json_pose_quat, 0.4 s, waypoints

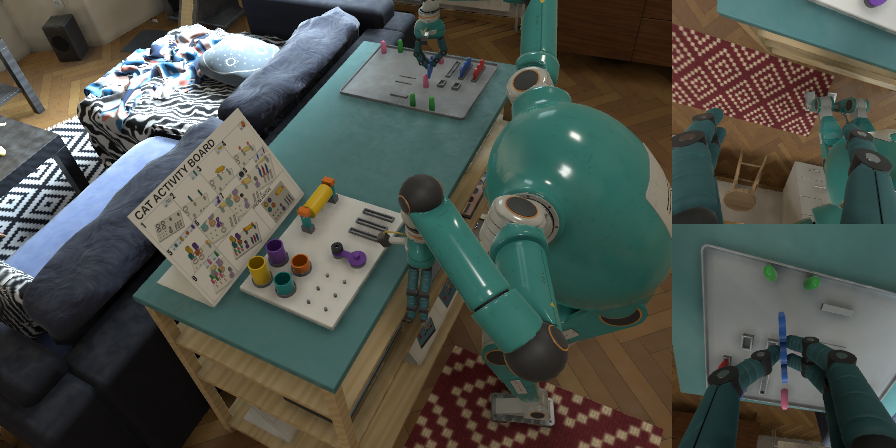R 410 -524 916, 0 0 -100, 100 4 0, 2, tips 0 -10 145, 12 9 146, -12 8 147. L 241 378 1007, 0 0 -100, 0 -100 0, 126, tips 0 75 145, 12 -74 147, -12 -74 147. Base. Camera 75 1052 1923, 30 -62 -72, -94 -29 -14
{"right": {"position": [0.410, -0.524, 0.916], "rotation": [0.003, 0.693, 0.721, 0.001], "gripper": 0.002, "thumb": [0.000, -0.010, 0.145], "index": [0.012, 0.009, 0.146], "middle": [-0.012, 0.008, 0.147]}, "left": {"position": [0.241, 0.378, 1.007], "rotation": [0.000, -1.000, 0.000, -0.001], "gripper": 0.126, "thumb": [0.000, 0.075, 0.145], "index": [0.012, -0.074, 0.147], "middle": [-0.012, -0.074, 0.147]}, "base": [0.000, 0.000, 0.000]}

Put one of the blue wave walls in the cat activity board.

{"right": {"position": [0.446, -0.383, 0.916], "rotation": [0.003, 0.582, 0.813, 0.003], "gripper": 0.000, "thumb": [0.000, 0.004, 0.138], "index": [0.012, -0.001, 0.142], "middle": [-0.012, -0.004, 0.142]}, "left": {"position": [0.242, 0.378, 1.007]}}
